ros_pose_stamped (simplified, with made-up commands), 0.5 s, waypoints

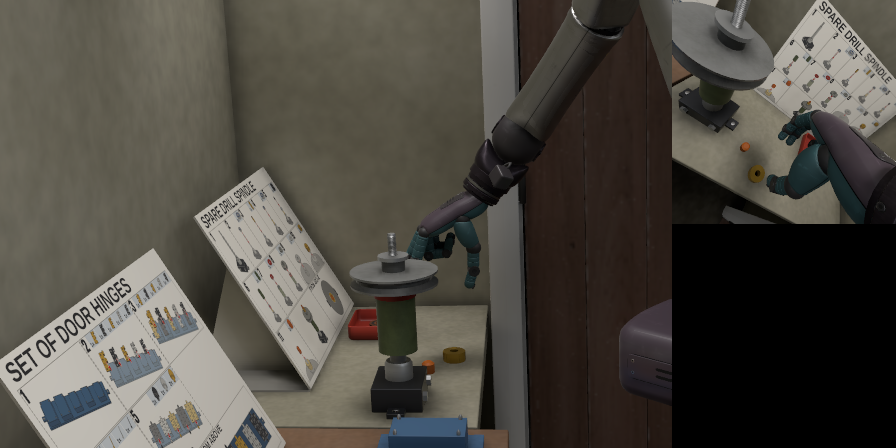R 549 37 132, 0 0 -100, 72 70 0, 52, tips 14 13 124, 24 80 125, 7 80 125, -10 40 66, -22 39 60. Base. Camera -562 1080 559, 78 -59 -21, -61 -79 -7
pose: {position: {x: 0.5493, y: 0.0368, z: 0.1317}, orientation: {x: -0.389, y: -0.921, z: 0.000, w: 0.001}}
gripper: {position: 0.0525}
thumb: {thumb_x: 0.0145, thumb_y: 0.0127, thumb_z: 0.1244}
index: {index_x: 0.0240, index_y: 0.0801, index_z: 0.1253}
middle: {middle_x: 0.0066, middle_y: 0.0801, middle_z: 0.1253}
ring: {ring_x: -0.0099, ring_y: 0.0404, ring_z: 0.0660}
little: {little_x: -0.0216, little_y: 0.0394, little_z: 0.0597}
base: {forward: 0.0000, left: 0.0000, turn_left: 0.000}

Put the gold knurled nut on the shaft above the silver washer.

pose: {position: {x: 0.5554, y: 0.0193, z: 0.0429}, orientation: {x: -0.398, y: -0.917, z: -0.002, w: -0.001}}
gripper: {position: 0.0528}
thumb: {thumb_x: 0.0146, thumb_y: 0.0120, thumb_z: 0.1244}
index: {index_x: 0.0240, index_y: 0.0803, index_z: 0.1253}
middle: {middle_x: 0.0066, middle_y: 0.0802, middle_z: 0.1253}
ring: {ring_x: -0.0099, ring_y: 0.0403, ring_z: 0.0652}
little: {little_x: -0.0212, little_y: 0.0393, little_z: 0.0591}
base: {forward: -0.0001, left: 0.0001, turn_left: 0.000}
